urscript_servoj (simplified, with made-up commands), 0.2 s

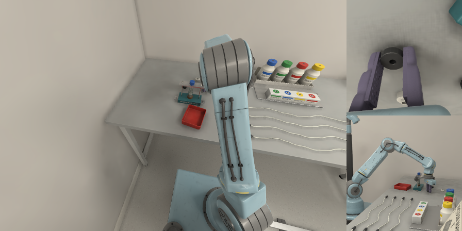R joints -37 36 -36 90 2 73 -63, 585 137 18, 0 0 -100, -62 78 0, 24. Torso joints 369. Camera 13 200 489, 60 12 -79, 20 -98 0
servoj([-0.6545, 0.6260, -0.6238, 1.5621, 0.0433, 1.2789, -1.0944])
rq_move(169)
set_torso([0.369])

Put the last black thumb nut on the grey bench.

servoj([-0.6524, 0.6313, -0.6188, 1.5715, 0.0538, 1.2597, -1.0931])
rq_move(199)
